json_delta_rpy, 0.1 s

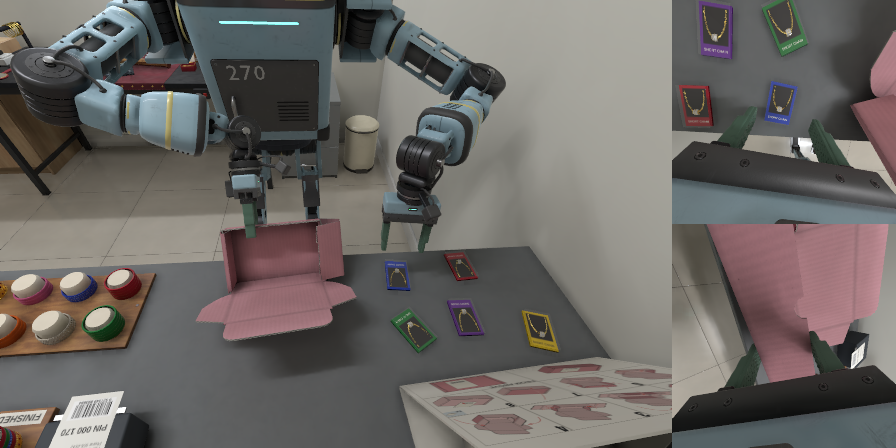R 444 -37 883, 59 4 -80, 80 7 60, 64. L 497 299 865, 21 -3 -98, -15 -99 0, 73. Base. Camera 941 86 1374, -71 9 -69, 10 99 3

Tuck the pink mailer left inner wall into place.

{"right": {"position": {"x": -3.2, "y": -1.4, "z": -6.2}, "rotation": {"roll": 0.5, "pitch": -5.2, "yaw": -0.6}, "grip": 0.55}}
